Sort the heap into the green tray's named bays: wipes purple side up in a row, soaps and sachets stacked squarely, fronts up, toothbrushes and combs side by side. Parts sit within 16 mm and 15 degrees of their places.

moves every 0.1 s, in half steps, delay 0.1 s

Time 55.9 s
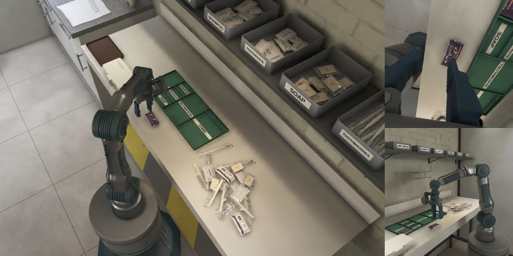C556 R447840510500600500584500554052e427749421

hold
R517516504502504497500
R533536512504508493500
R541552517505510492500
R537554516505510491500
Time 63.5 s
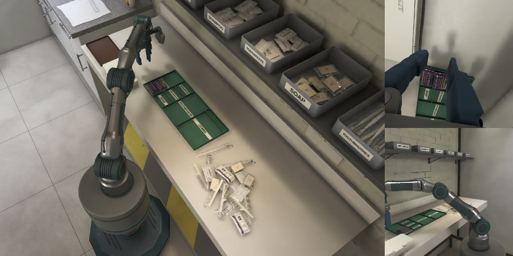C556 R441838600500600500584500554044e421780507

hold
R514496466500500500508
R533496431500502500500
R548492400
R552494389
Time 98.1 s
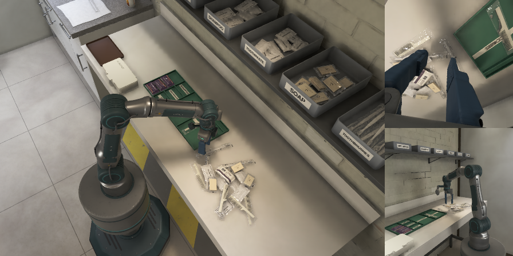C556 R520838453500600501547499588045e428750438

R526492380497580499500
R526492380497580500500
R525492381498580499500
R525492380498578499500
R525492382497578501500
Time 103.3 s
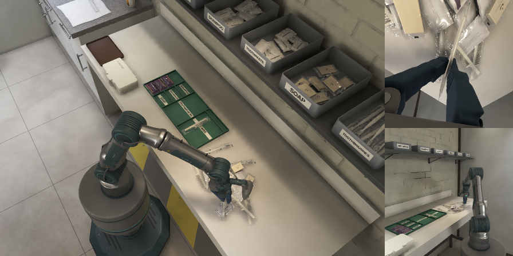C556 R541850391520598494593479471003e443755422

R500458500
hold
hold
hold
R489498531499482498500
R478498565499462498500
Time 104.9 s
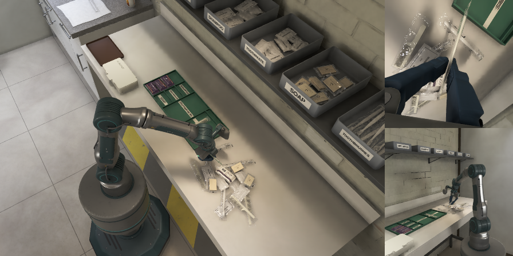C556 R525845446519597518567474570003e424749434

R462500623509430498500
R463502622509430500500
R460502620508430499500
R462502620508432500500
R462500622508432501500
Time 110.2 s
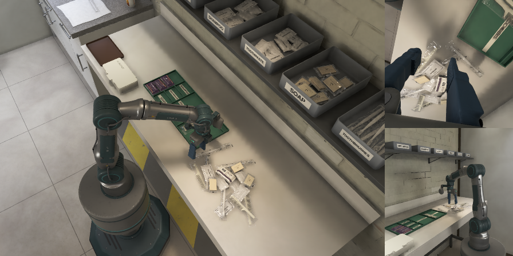C556 R514837447499600502575499567057e422749436

R517490377497584500500
R516492381497580501500
R513492400496568500500
R510494424496552499500
R504496458498530500500
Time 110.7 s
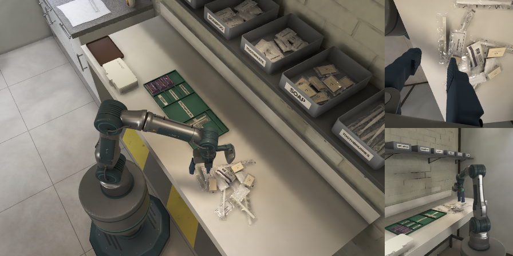C556 R518836418499600501600501504057e426750431

R500496484498510500500
hold
hold
hold
hold
hold
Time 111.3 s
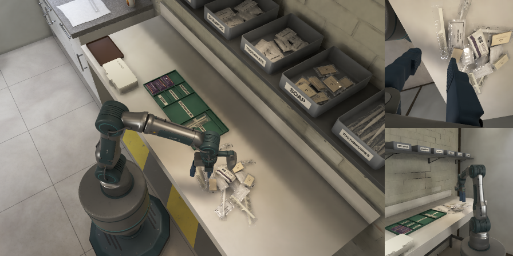C556 R519835415499600500600501496057e427750430

R498496502
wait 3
R520524495500498496495
R544550488500496494500
R559570482500496494500
R556570483500496494500
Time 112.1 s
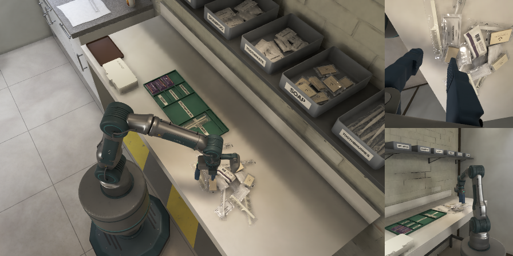C556 R525842413502600500600498498052e432751429

R538562487
R518550494500498496500
R504544498
R498540500
R498524500
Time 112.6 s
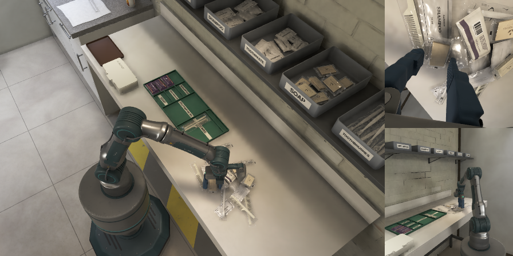C556 R532858411504600500600496500052e443755427

hold
hold
R496498502
hold
R498498502500500500492
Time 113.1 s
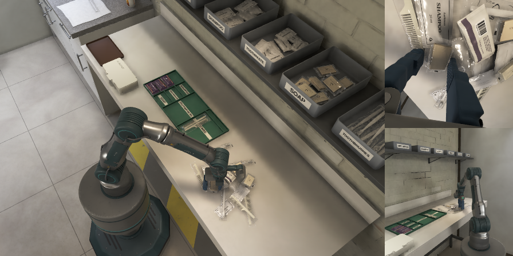C556 R532860411504600500600496500052e444755427

R498498500498500498500
R496498500498500498488
R494498500500500496500
R496498500500500496497
R496498500500500496500
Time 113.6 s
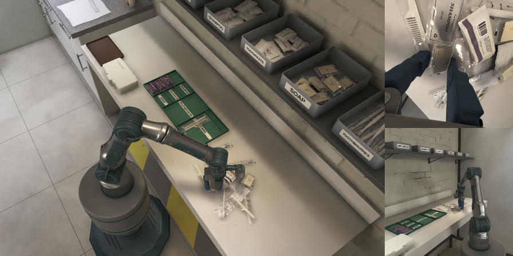C556 R532860411506600500600494500038e443755427

R496498502500500496496
hold
R496498500500500496497
hold
R496498500500500496496
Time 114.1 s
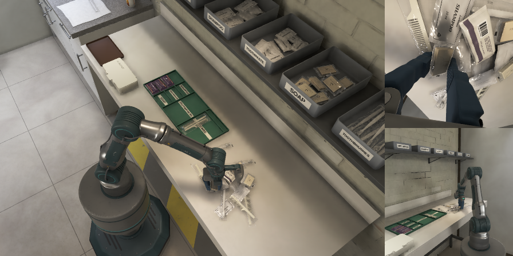C556 R531860411509600500600491500030e441754427

hold
R496498502500500498473
hold
hold
R498496500
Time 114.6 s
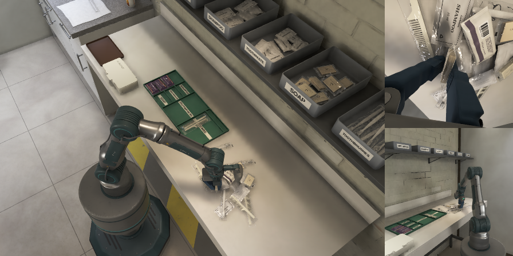C556 R531860411510600500600490500009e440754427

hold
hold
hold
R498464500500500502500
R500432500500500506500
R500418502500500508500
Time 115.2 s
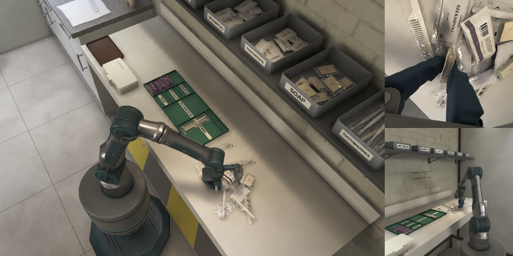C556 R531858411509600500600491500009e440754427

R502430502500500508500
R500458500500500506500
R498484500
hold
hold
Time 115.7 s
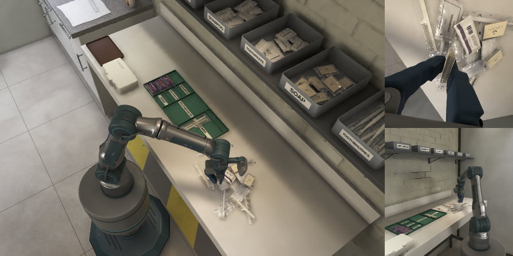C556 R532845411504600500600496500009e439753428

R482498530500498502500
R466500562500494504500
R450500592498488506500
R444500605500486508500
R441502612502486508500
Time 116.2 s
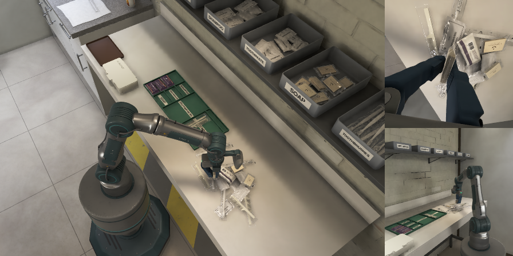C556 R527845422502600499600498504009e435752431

R440502612501486508500
R439502613501486510500
R438502611501486510500
R439502612501486508500
R440502613501488508500
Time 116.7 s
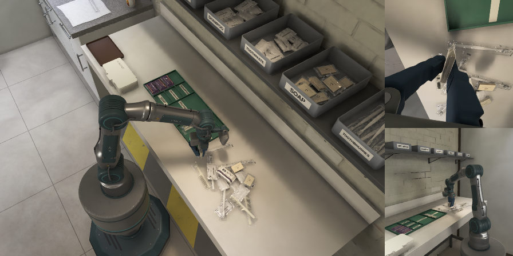C556 R512846451495600498598506517009e426750437

R441502612502488511500
R440502614502486511500
R439502613500486508500
R439502614500486508500
R440502614501486511500
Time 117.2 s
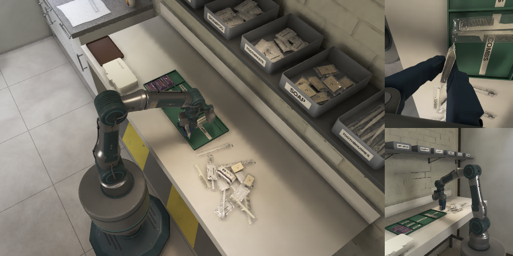C556 R497847480488599495595513528009e424750443

R441502613501486511500
R440502612499488508500
R441502612499488508500
R440502612499486508500
R441502612500486511500
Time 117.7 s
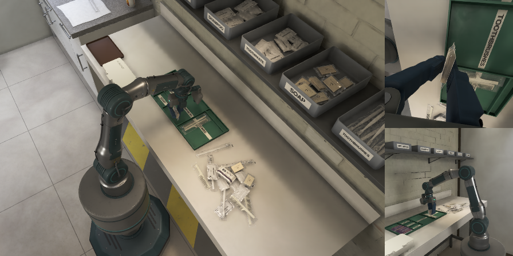C556 R481848509482598490590520539009e427752454

R439502613500486509500
R442502609498486508500
R448506599498488508500
R457516582499492506500
R473532552501496506500
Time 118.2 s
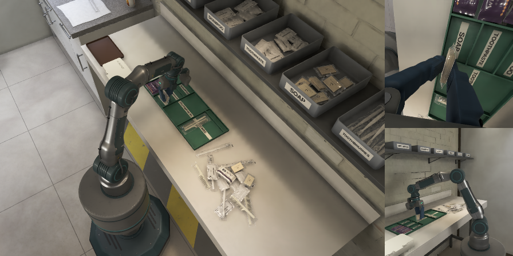C556 R467850537478596484582527550009e431758471

R488542523
R498538503502500501500
R499526497
hold
R501500498
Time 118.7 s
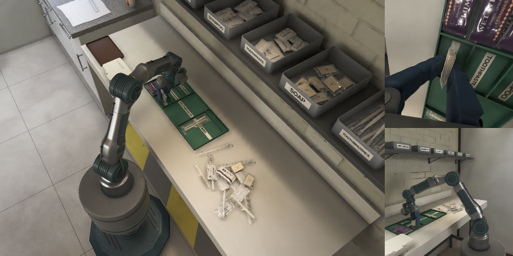C556 R463859544476596484581529551009e433762478

hold
hold
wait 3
R500498496
hold
hold
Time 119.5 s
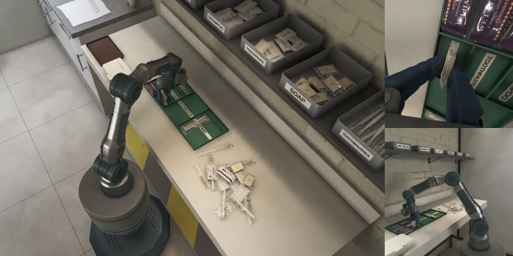C556 R463859544476596484581529551009e433762479

hold
R499496497500500500507
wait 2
R499498497
R499498497502500501536
R499498497502498501500
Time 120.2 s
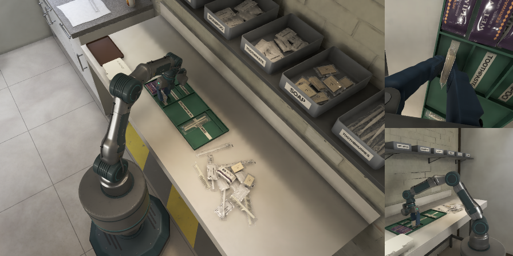C556 R463859544476596484581529551010e433762478

hold
hold
R504492501
R511484505
R518480509501500498500
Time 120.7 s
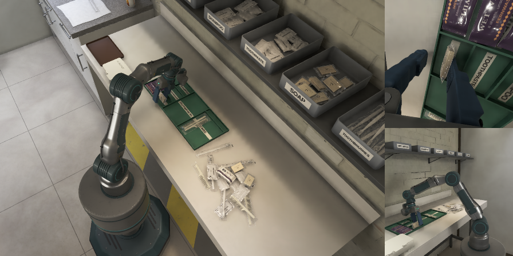C556 R464859544476596484580529552046e433762478

R521484511503500495500
R525492514507500490500
R526498515509500487500
R523492513508500488500
R516480508505500492500
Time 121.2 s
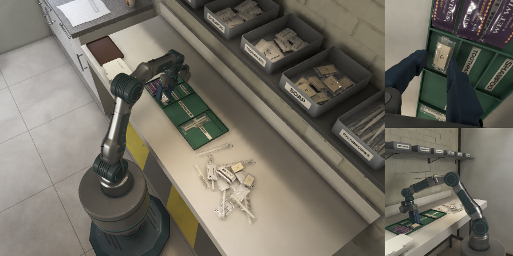C556 R470856548481597488582522553046e434762479

R501460498507500490500
R479440489510500485500
R461432479513500480500
R453438477513500480500
R464458481510500485500
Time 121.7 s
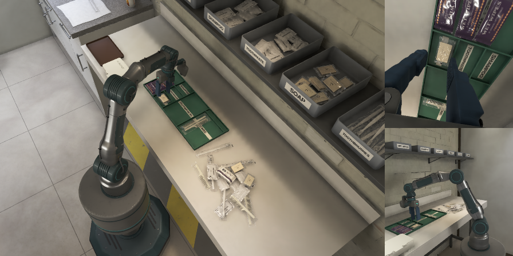C556 R468846548493600495584508554046e426756470

R484480492
R499494497501500498500
R501498498
hold
R503496481500504500460
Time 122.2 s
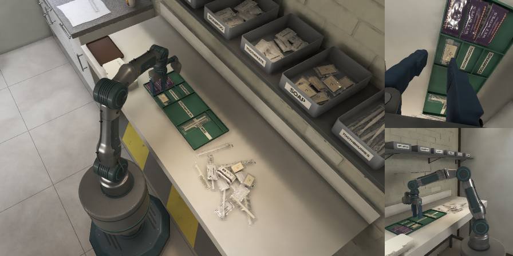C556 R464841546500600500584500554046e421753463

R519496453500512500460
R534494422502520501460
R545494399502526501464
R550494388500530500500
R551494385498532499500
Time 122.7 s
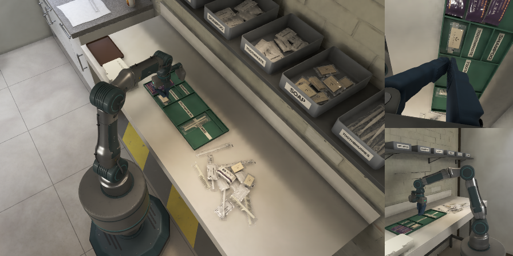C556 R470840532500600501590500543000e419750454

R552494385498530499500
R553494385498530499500
R552494384498530499500
R552494383496530499500
R551494383496530497500
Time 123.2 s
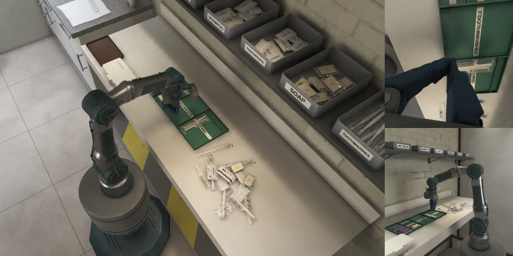C556 R483839502499600501599500517000e414748441

R552494385498530498500
R551494385498530498500
R551494384496530500500
R551494384496530500500
R553494384498530498500
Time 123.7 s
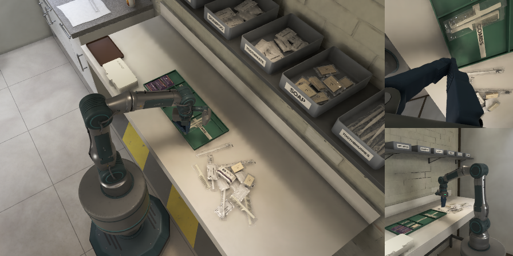C556 R496838473499600501599501490000e412748437

R553494384498530498500
R551494385498532498500
R552496386496530499500
R552494385496530499500
R551494385497530499500
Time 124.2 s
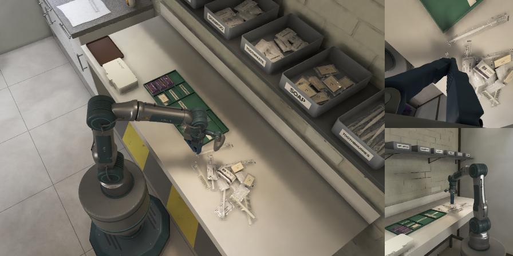C556 R510837443500600501593501463000e418748435

R550494384497530499500
R552494384497530499500
R553494386497530499500
R551494386497530499500
R550494387497530500500
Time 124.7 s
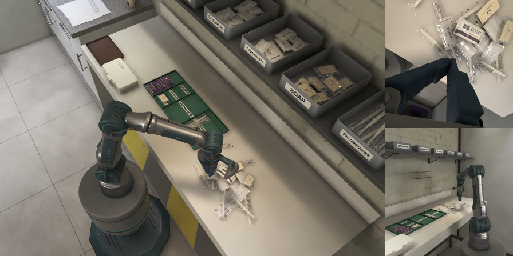C556 R523836414499600502579501439000e432751429

R544494397497528500500
R538496418496522498500
R523496447497514497500
R510496477
hold
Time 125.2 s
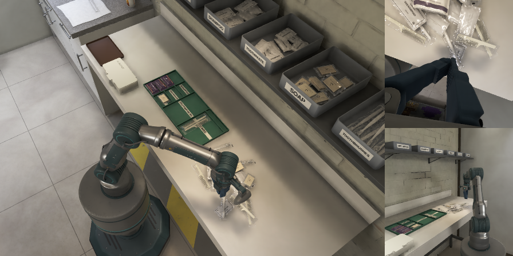C556 R534836391500600501564501424000e445756421

hold
hold
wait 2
R496498502
R495498503
hold
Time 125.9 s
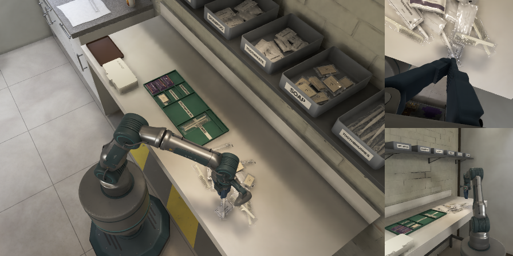C556 R534836390500600500564500423000e445756421

hold
hold
R515522492
R531552485498500499500
R544574479496498499500
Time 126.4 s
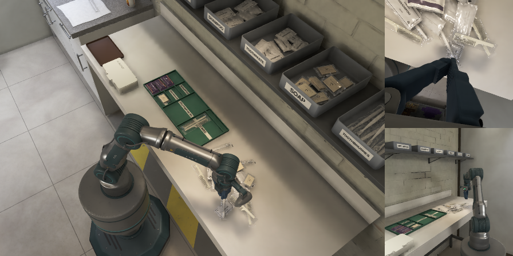C556 R536839389501600500564500423000e446757420

R541576479495498496500
R529566485
R512554492
R503544497498500499500
R500540500
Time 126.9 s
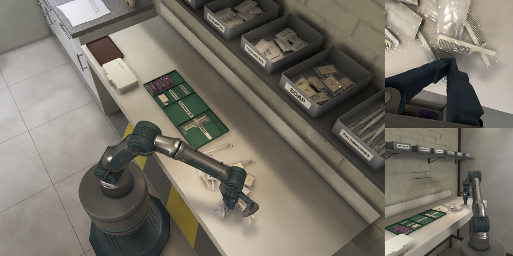C556 R544857385502600498565497424000e456763416

R499526502
hold
hold
hold
R512498474500492500500
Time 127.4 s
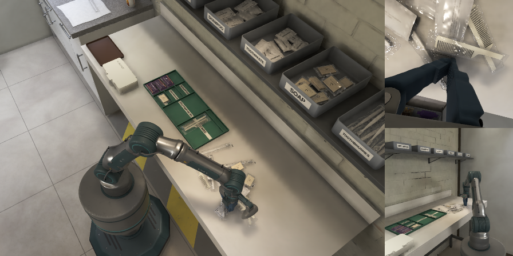C556 R544861385502600498565497424000e458764416

R527498450500482500500
R535500437500468500500
R529498444499458499500
R518498460499450499500
R506498475499446498500
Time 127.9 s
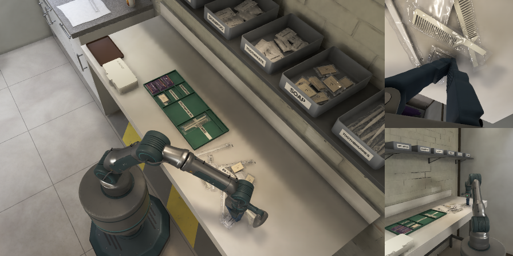C556 R551861373502600498582497443000e464770410

R501498483499446498500
R499498485499446498500
R501498487500444500500
R500498485500446500500
R500498486500452500500
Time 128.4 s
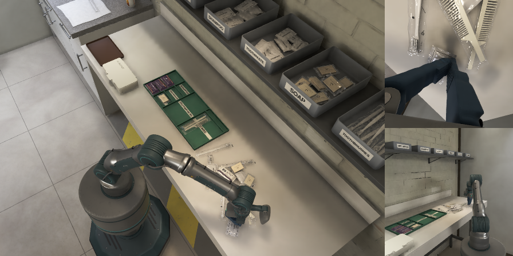C556 R552861368503600500599497489000e466772407

R497498488500460500500
R498498494498476500500
R498498500498490498500
hold
hold
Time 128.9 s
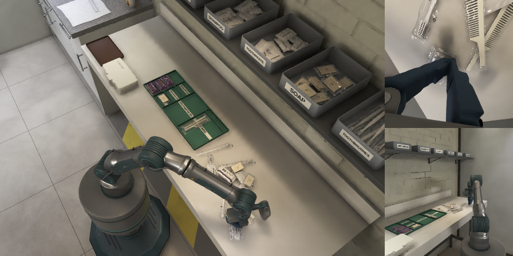C556 R553861366504600500599496514000e466773406

R496490487502510500500
R493484475502518500500
R495494473500518500500
R493508481500510500540
R481510485500486500540
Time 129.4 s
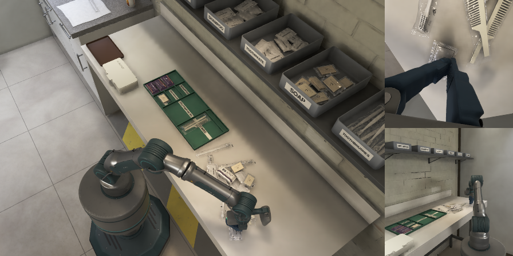C556 R552861362503600501600497504000e466773404

R467502483498464500540
R455500483498448500540
R451500480500444502525
R448500478499448502500
R456500481499456502500
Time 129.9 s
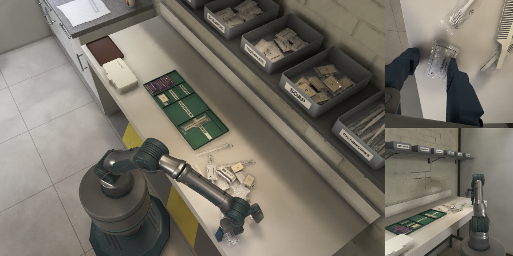C556 R545862358504600502592496539060e462771402

R469500487499472502500
hold
hold
hold
R481500493509500487500
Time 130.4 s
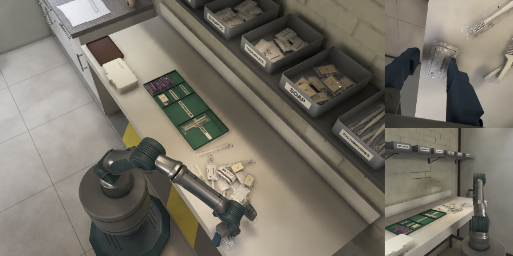C556 R541862356504600503584495554060e459769402

R472500484521500468500
R464500479528500456500
R465500480531500451500
R472500484534500448500
R478500486537500443500
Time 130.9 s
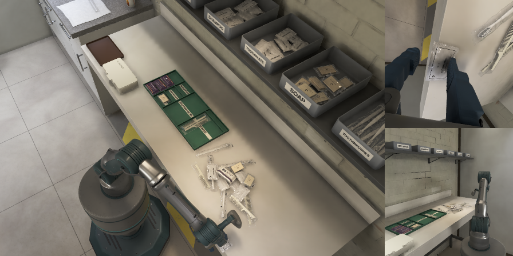C556 R534862353535591523576458549060e448764397

R482500488540500438500
R482500488540500435500
R485500490534500444500
R488500492527500455460
R495500497516500475460
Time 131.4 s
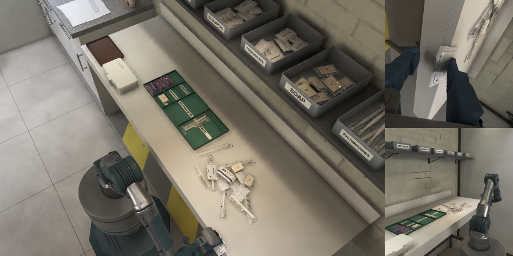C556 R531862350573550547542413527060e441769383

R496500500507500490460
hold
R499500502499500502465
hold
hold
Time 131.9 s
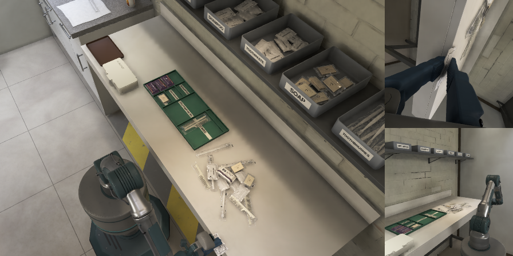C556 R530862350576542549536409522002e441772378

hold
hold
hold
hold
hold
R503468509491500513500
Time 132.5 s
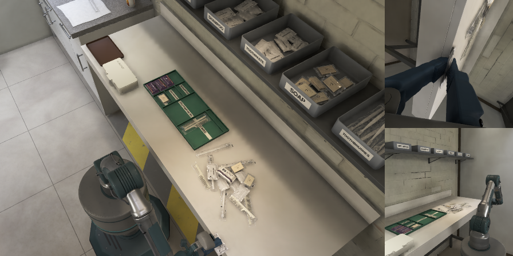C556 R530862350576542549536409522002e441772379

R510436521482500529500
R518416550470498547500
R520428572464500555500
R510450598471502541500
R492474614483502522500
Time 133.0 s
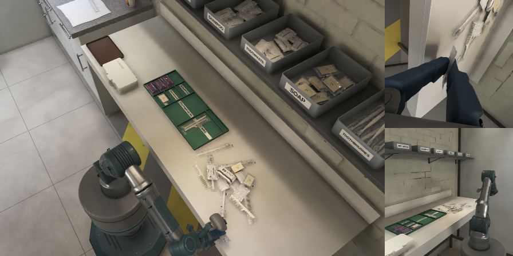C556 R534848358559571539560429538002e438760397

R478492624494500510500
R474496626497498505500
R474498626498500503500
R475498629500500504500
R473498628500498504500
